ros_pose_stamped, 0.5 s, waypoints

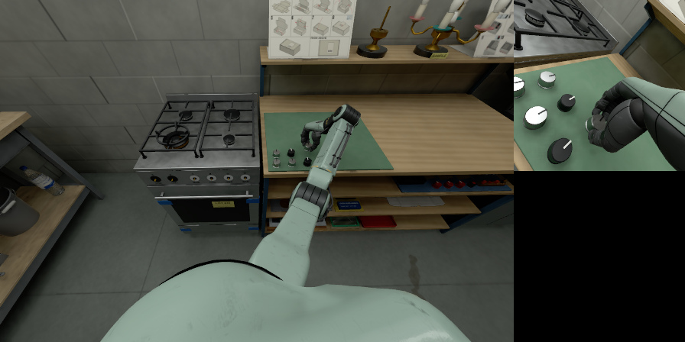R 557 -582 928, 0 -1 -100, 99 -13 0, 26, tips 20 34 148, 31 79 150, 9 78 150, -13 50 69. Base. Head -29 50. Camera 98 -38 1531, 56 -31 -77, -48 -87 0
pose: {position: {x: 0.5570, y: -0.5819, z: 0.9280}, orientation: {x: 0.752, y: 0.659, z: -0.004, w: 0.001}}
gripper: {position: 0.0259}
thumb: {thumb_x: 0.0196, thumb_y: 0.0336, thumb_z: 0.1482}
index: {index_x: 0.0313, index_y: 0.0788, index_z: 0.1503}
middle: {middle_x: 0.0085, middle_y: 0.0784, middle_z: 0.1496}
ring: {ring_x: -0.0133, ring_y: 0.0501, ring_z: 0.0689}
base: {forward: 0.0000, left: 0.0000, turn_left: 0.000}
head: {pan: -0.505, tilt: 0.874}

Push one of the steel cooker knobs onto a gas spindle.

pose: {position: {x: 0.5658, y: -0.5748, z: 0.9387}, orientation: {x: 0.766, y: 0.637, z: -0.040, w: 0.080}}
gripper: {position: 0.0108}
thumb: {thumb_x: 0.0216, thumb_y: 0.0506, thumb_z: 0.1442}
index: {index_x: 0.0293, index_y: 0.0678, index_z: 0.1473}
middle: {middle_x: 0.0075, middle_y: 0.0704, middle_z: 0.1466}
ring: {ring_x: -0.0133, ring_y: 0.0521, ring_z: 0.0669}
base: {forward: -0.0001, left: 0.0000, turn_left: -0.001}
head: {pan: -0.497, tilt: 0.874}
